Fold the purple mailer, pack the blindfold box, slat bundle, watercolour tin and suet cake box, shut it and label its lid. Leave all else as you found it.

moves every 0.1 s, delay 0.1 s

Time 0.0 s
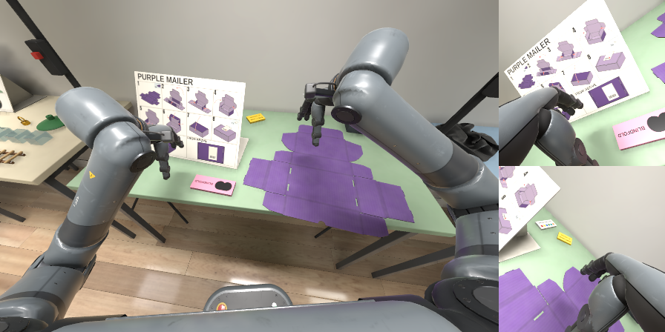C549 R543572349500600500494500600096t517487622i529606624m506607625r482607621e611572284 L445584332500600500505500400096t517513622i529394623m506393625r482393621e402603266 E497549

hold
R500498500 L500498500
R500494500e500494500 L500494500e500494500
R500488500e500487499 L500488500e500487499
R500482499e500482499 L500482500e500482499
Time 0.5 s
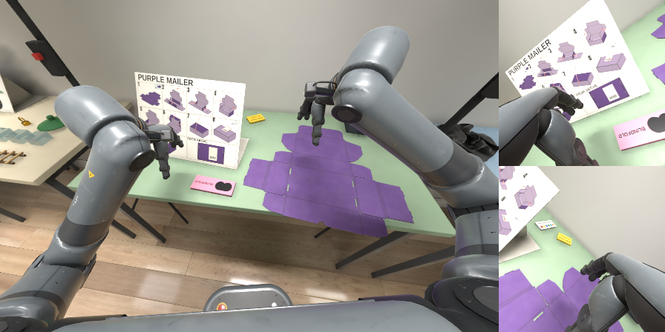C549 R543571349500600500494500600096t517487622i529606624m506607625r482607621e611572284 L445584332500600500505500400096t517513622i529394623m506393625r482393621e402603266 E497549

R500478499e500479501 L500478499e500479501
R500473500e499477503 L500473500e500477505
R500475500e499478502 L500475500e501478504
R500479500e500479500 L500479500e501479500
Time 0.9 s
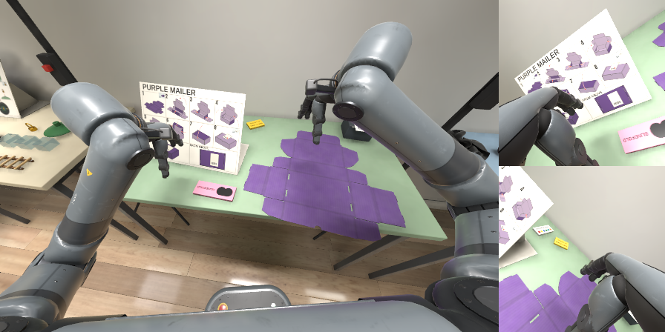C549 R543570349500600500494500600096t517487622i529606624m506607625r482607621e611573285 L445582332500600501505501400096t517513622i529394623m506393625r482393621e402604267 E497549

R500479500e500478500 L500479500e499478500
R500479500e500479500 L500479500e500479500
R500480500e500479500 L500480500e501480499
R500480500e500479499 L500480500e500480499
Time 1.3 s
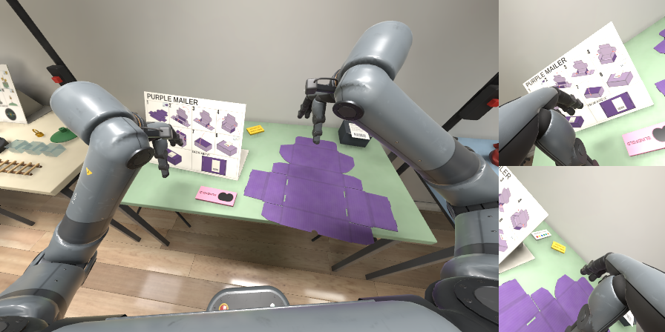C549 R543570349500600500494500600096t517487622i529606623m506607625r482607621e611573285 L445583332500600500505500400096t517513622i529394623m506393625r482393621e402604268 E497549

R500479500e500479500 L500479499e500479500
R500479500e500479500 L500479499e500479500
R500478500e500479500 L500478500e499478500
R500478500e500479500 L500478500e500478500
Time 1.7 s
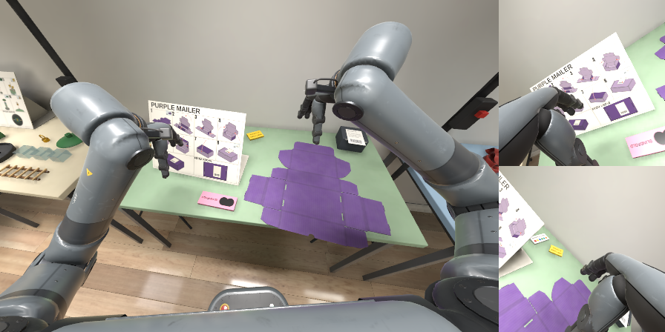C549 R543570349500600500494500600096t517487622i529606624m506607625r482607621e611573285 L446583332500600500505500400096t517513622i529394623m506393625r482393621e402604268 E497549

R500478500e500478500 L500478500e500479500
R500480499e501479499 L500480500e500480499
R500480499e501480499 L500480500e500480499
R500482500e501481498 L500483500e499481497
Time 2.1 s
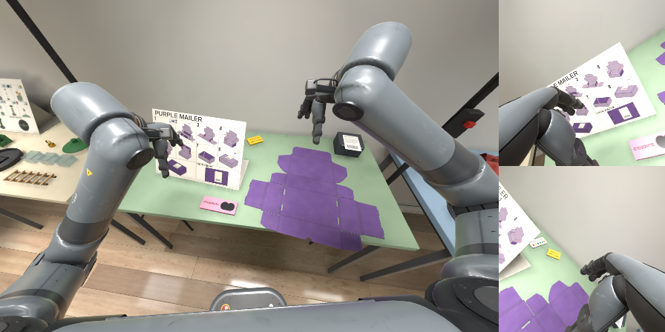C549 R543570349500600500494500600096t517487622i529606624m506607625r482607621e611573285 L446583332500600500505500400096t517513622i529394623m506393625r482393621e402604268 E497549

R500488500e501484498 L500488500e499484495
R500494500 L500494500e499492496
hold
hold
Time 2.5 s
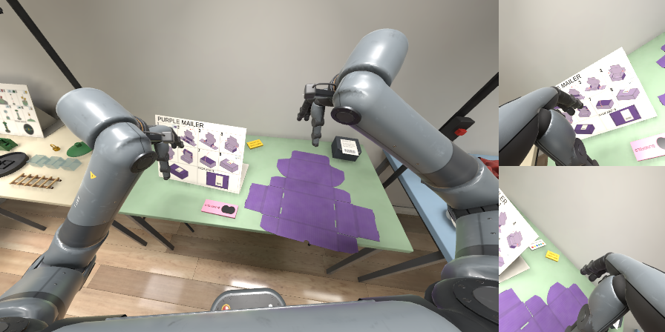C549 R543572349500600500494500600096t517487622i529606623m506607625r482607621e611572284 L446585332500600500505500400096t517513622i529394623m506393625r482393621e402604266 E497549

L500499500
hold
hold
B500500503
B500500509
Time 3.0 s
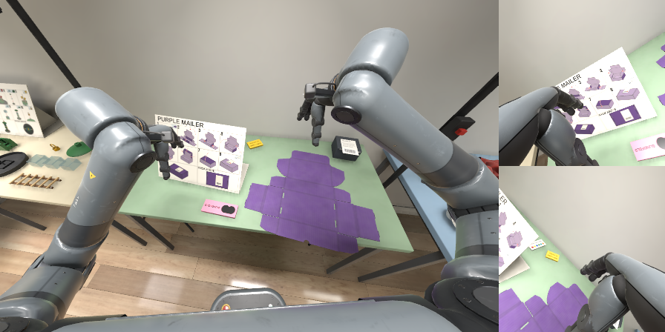C549 R543572349500600500494500600096t517487622i529606623m506607625r482607621e611572284 L446584332500600500505500400096t517513622i529394623m506393625r482393621e402603266 E497549

R500500500 B500500519
B500500528
R498500500 L498500500 B500500537
B500500544
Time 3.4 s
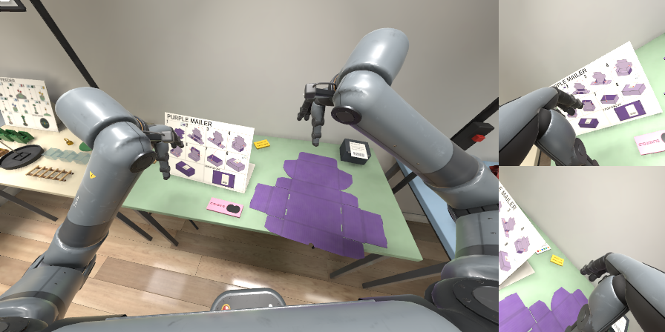C549 R543572349500600500494500600096t517487622i529606623m506607625r482607621e612572282 L445584332500600500505500400096t517513622i529394623m506393625r482393621e402603267 E497549

R499499500 B500500551
B500500557
L499500499 B500500563
R499500500 B500500568
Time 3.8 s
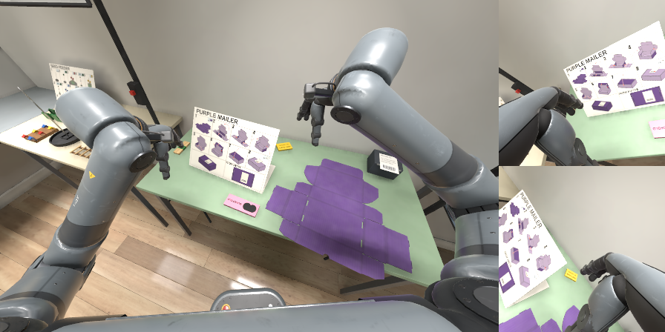C549 R543572349500600500494500600096t517487622i529606623m506607625r482607621e612572281 L445585332500600500505500400096t517513622i529394623m506393625r482393621e403603268 E497549

B500500573
B500500577
B500500580
L499499500 B500500583
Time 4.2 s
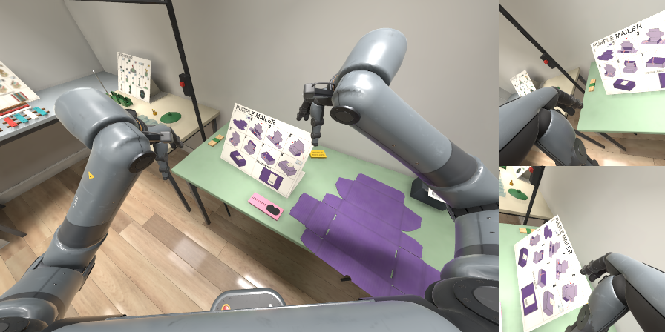C549 R543572349500600500494500600096t517487622i529606623m506607625r482607621e611572284 L445585332500600500505500400096t517513622i529394623m506393625r482393621e402604266 E497549

B500500584
R499499500 B500500584
B500500583
B500500582
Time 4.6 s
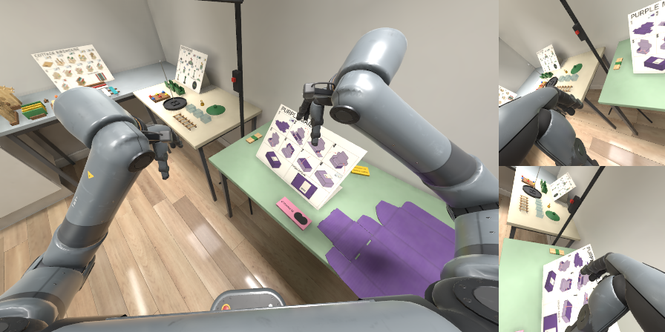C549 R542572349500600500494500600096t517487622i529606623m506607625r482607621e611572284 L445584332500600500505500400096t517513622i529394623m506393625r482393621e402603266 E497549

B500500579
B500500575
B500500571
R501500499 L501500500 B500500566
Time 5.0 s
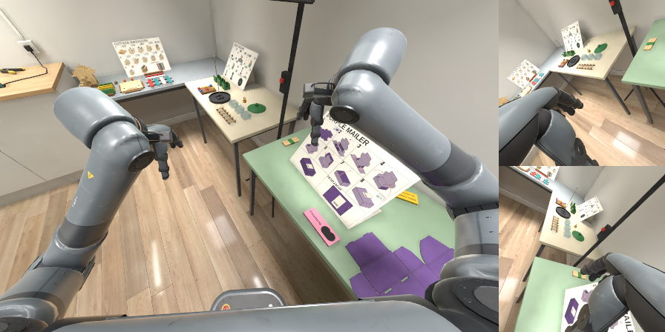C549 R542572349500600500494500600096t517487622i529606623m506607625r482607621e612572282 L445584332500600500505500400096t517513622i529394623m506393625r482393621e403603268 E497549

B500500559
B500500552
B500500545
B500500538
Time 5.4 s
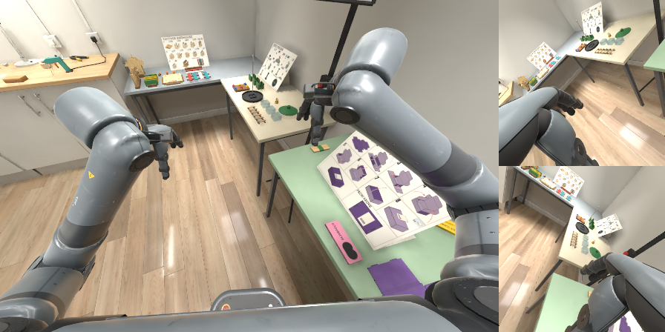C549 R543572349500600500494500600096t517487622i529606623m506607625r482607621e611572284 L445585332500600500505500400096t517513622i529394623m506393625r482393621e402603266 E497549

L501500499 B500500530
R501500499 B500500522
R502500499 L501499500 B500500513
L502499500 B498500505
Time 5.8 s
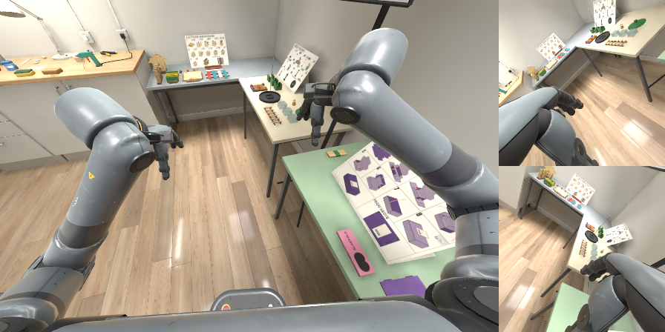C549 R543572349500600500494500600096t517487622i529606623m506607625r482607621e611572284 L445585332500600501505500400096t517513622i529394623m506393625r482393621e402604266 E497549

B489500500
B475500499
B460500499
R500496493 B450500499
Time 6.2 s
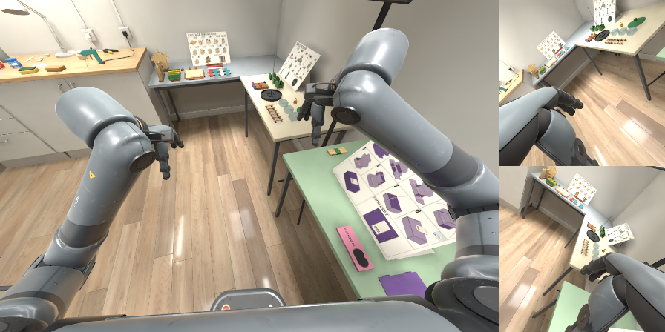C549 R543572349500600500494500600096t517487622i529606623m506607625r482607621e611572282 L446585331500600500505500400096t517513622i529394623m506393625r482393621e402603265 E497549

B448500500
B454500500
B466500500
B483500499
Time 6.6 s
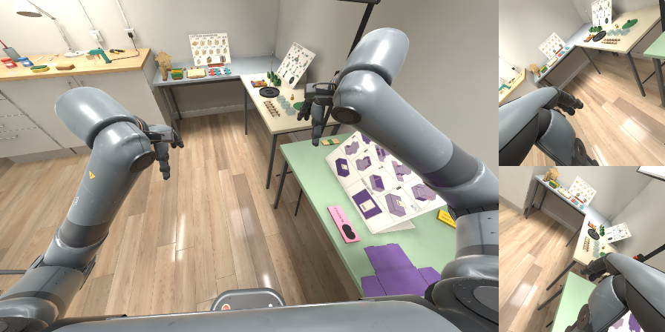C549 R543571349500600501494499600096t517487622i529606623m506607625r482607621e611572288 L445584332500600501505501400096t517513622i529394623m506393625r482393621e402604270 E497549

B496500497
B501500490
B501500481
R501499498 L501499499 B500500470
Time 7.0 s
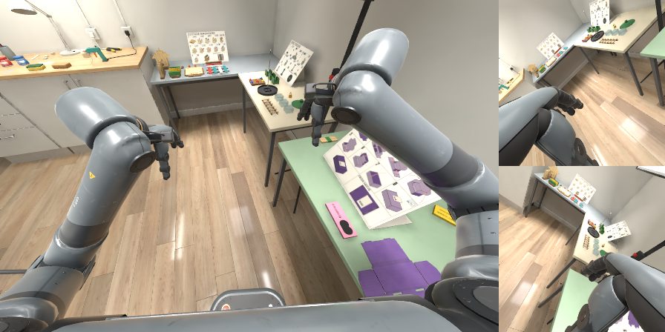C549 R543572349500600500494500600096t517487622i529606623m506607625r482607621e611572283 L446585332500600500505500400096t517513622i529394623m506393625r482393621e402603265 E497549

B500500462
R502499498 B500500454
B500500447
R501501501 B500500440
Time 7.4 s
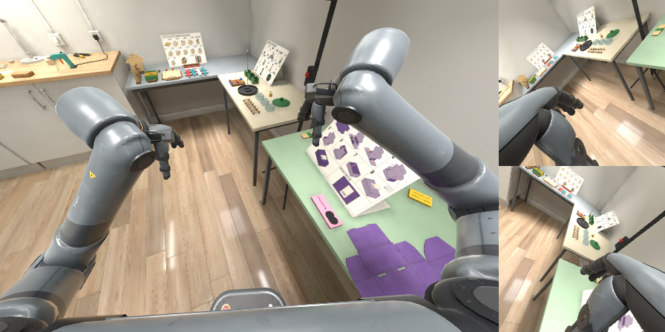C549 R543572349500600500494500600096t517487622i529606623m506607625r482607621e610572286 L446584332500600501505501400096t517513622i529394623m506393625r482393621e401603265 E497549

L501500500 B500500435
B500500430
B500500425
B500500421
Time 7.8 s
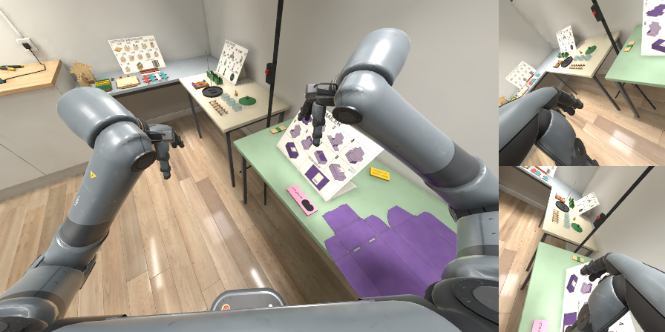C549 R544572349500600500494500600096t517487622i529606623m506607625r482607621e611572284 L446584332500600500505500400096t517513622i529394623m506393625r482393621e402603266 E497549

B500500418
L501500500 B500500417
B500500417
B500500418
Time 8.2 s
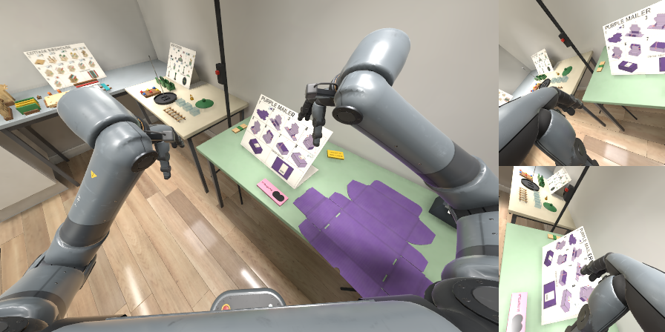C549 R544572349500600500494500600096t517487622i529606623m506607625r482607621e609572287 L446585332500600500505500400096t517513622i529394623m506393625r482393621e400603263 E497549

B500500420
B500500422
B500500426
B500500431
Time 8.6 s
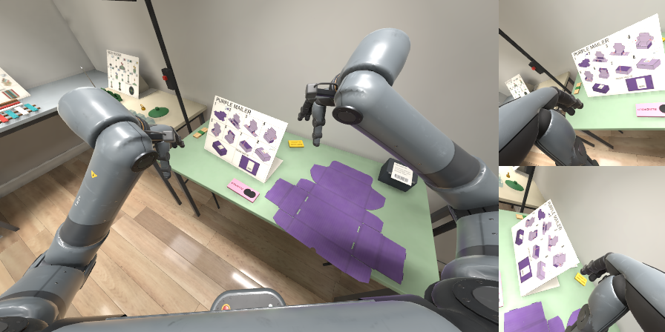C549 R544572349500600500494500600096t517487622i529606623m506607625r482607621e609572287 L446585332500600500505500400096t517513622i529394623m506393625r482393621e401603264 E497549

B500500437
L499500499 B500500444
B500500451
B500500459
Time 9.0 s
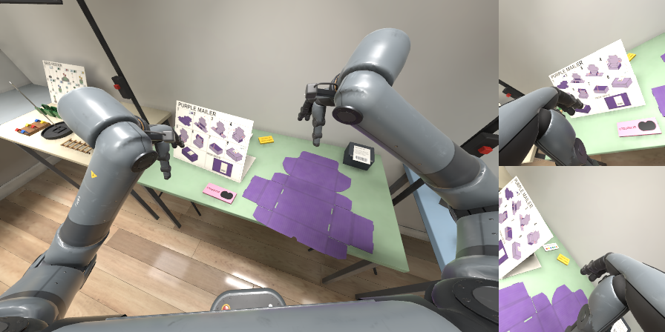C549 R543572349500600500494500600096t517487622i529606623m506607625r482607621e611572284 L446585332500600500505500400096t517513622i529394623m506393625r482393621e402603266 E497549

R499500500 L499499500 B500500467
B500500475
L499500500 B500500484
R498499500 L498500499
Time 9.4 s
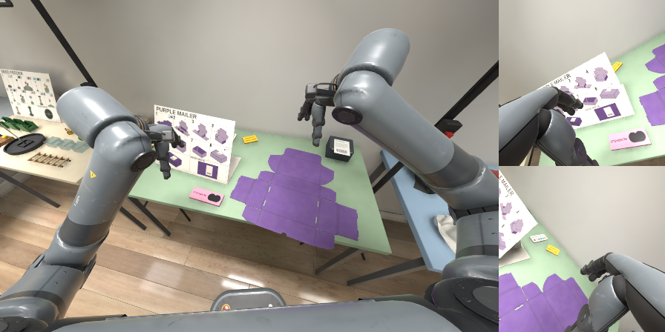C549 R543572349500600500494500600096t517487622i529606623m506607625r482607621e611572284 L446584332500600500505500400096t517513622i529394623m506393625r482393621e401603266 E497549

B500500499
B500500499
B500500496
L501500500 B500500494
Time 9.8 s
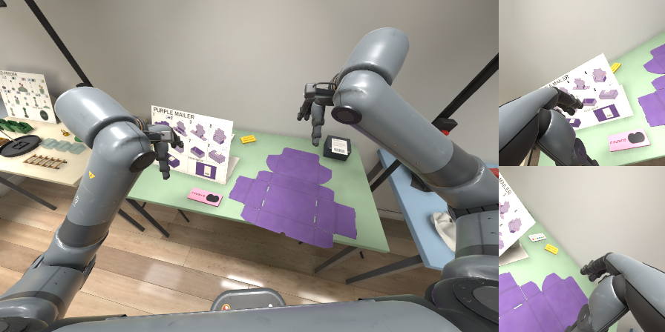C549 R543572349500600500494500600096t517487622i529606623m506607625r482607621e611572284 L445584332500600500505500400096t517513622i529394623m506393625r482393621e402603266 E497549

B500500492
B500500490
R500500500 B500500489
B500500488
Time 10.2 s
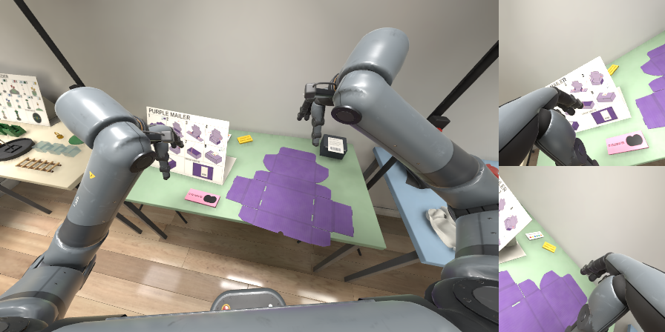C549 R543572349500600500494500600096t517487622i529606623m506607625r482607621e611572285 L445584332500600500505500400096t517513622i529394623m506393625r482393621e402603266 E497549

B500500487
B500500486
B500500485
B500500484
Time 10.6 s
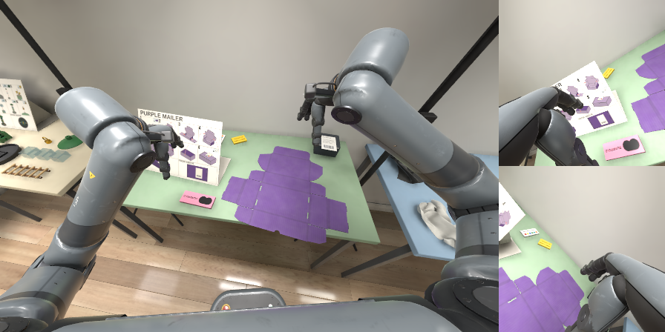C549 R543572349500600500494500600096t517487622i529606623m506607625r482607621e611572285 L445584332500600500505500400096t517513622i529394623m506393625r482393621e402603266 E497549

B500500483
B500500483
B500500483
B500500482
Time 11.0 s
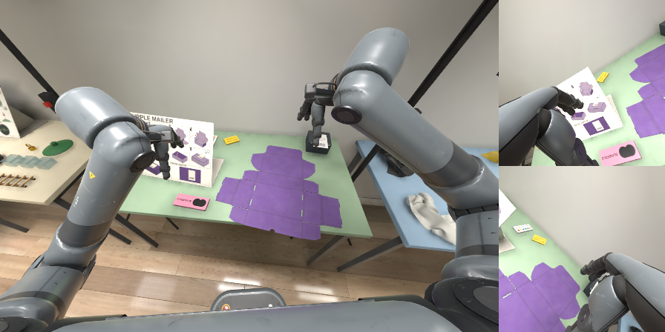C549 R543572349500600500494500600096t517487622i529606623m506607625r482607621e611572284 L446584332500600500505500400096t517513622i529394623m506393625r482393621e402603266 E497549

B500500482
B500500482
B500500483
B500500484
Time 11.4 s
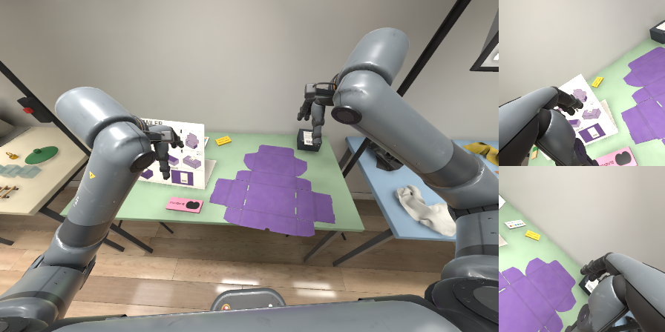C549 R543572349500600500494500600096t517487622i529606623m506607625r482607621e611572284 L446584332500600500505500400096t517513622i529394623m506393625r482393621e402603266 E497549

B500500484
B500500485
B500500485
B500500487
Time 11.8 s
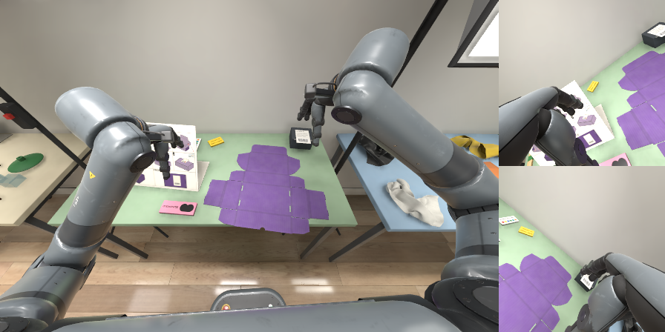C549 R543572349500600500494500600096t517487622i529606623m506607625r482607621e611572284 L446584332500600500505500400096t517513622i529394623m506393625r482393621e402603266 E497549

B500500488
B500500490
B500500491
B500500492
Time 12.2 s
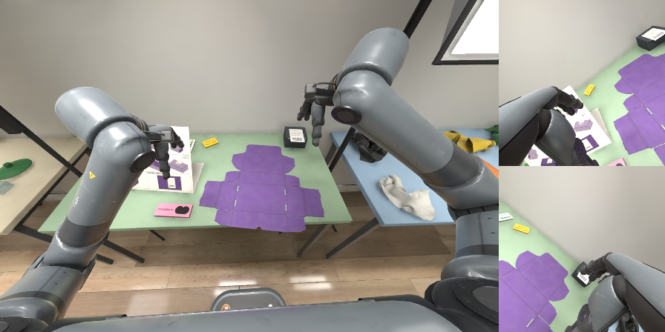C549 R543572349500600500494500600096t517487622i529606623m506607625r482607621e611572284 L445584332500600500505500400096t517513622i529394623m506393625r482393621e402603266 E497549

B500500494
B500500496
B500500498
hold
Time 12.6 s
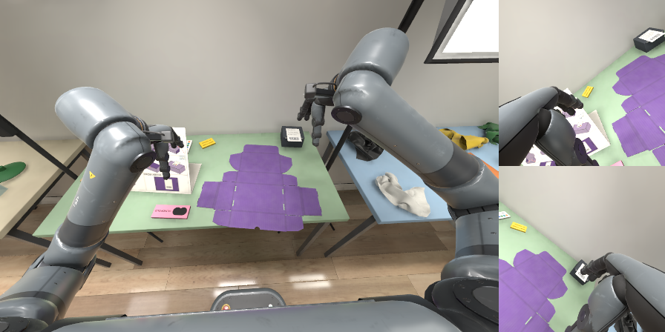C549 R543572349500600500494500600096t517487622i529606623m506607625r482607621e611572284 L445584332500600500505500400096t517513622i529394623m506393625r482393621e402603266 E497549

B500500499
B500500498
B500500496
B500500494
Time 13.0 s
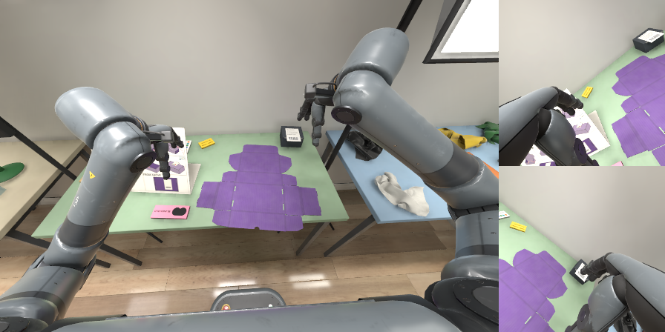C549 R543572349500600500494500600096t517487622i529606623m506607625r482607621e611572284 L446584332500600500505500400096t517513622i529394623m506393625r482393621e402603266 E497549

B500500492
L500500500 B500500492
B500500492
B500500492
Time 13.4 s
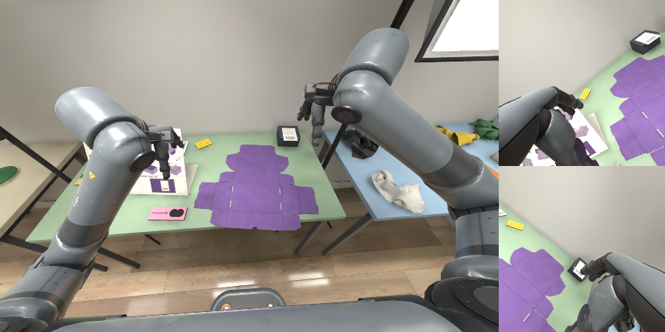C549 R543572349500600500494500600096t517487622i529606623m506607625r482607621e611572284 L445584332500600500505500400096t517513622i529394623m506393625r482393621e402603266 E497549

B500500492
B500500493
R500500500 B500500494
B500500495
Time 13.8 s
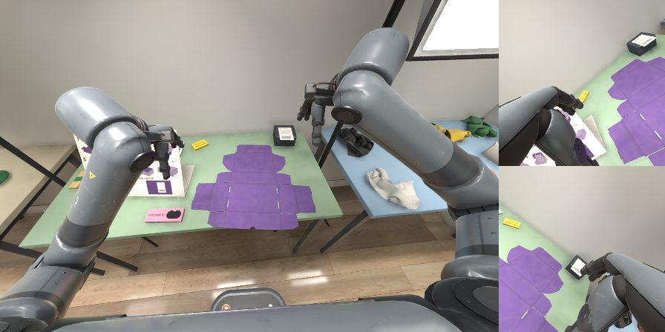C549 R543572349500600500494500600096t517487622i529606623m506607625r482607621e611572284 L445584332500600500505500400096t517513622i529394623m506393625r482393621e402603266 E497549

B500500496
hold
hold
hold
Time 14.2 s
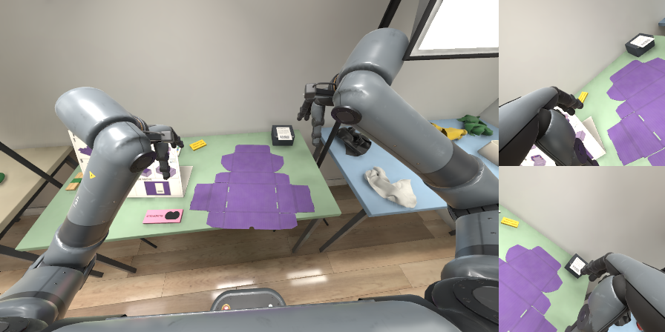C549 R543572349500600500494500600096t517487622i529606623m506607625r482607621e611572284 L445584332500600500505500400096t517513622i529394623m506393625r482393621e402603266 E497549

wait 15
Rm500499500
Rm500485500r501492501
Rm500453486r503463497
Ri500499500m500444466r505438472
Rm500456454r504445451
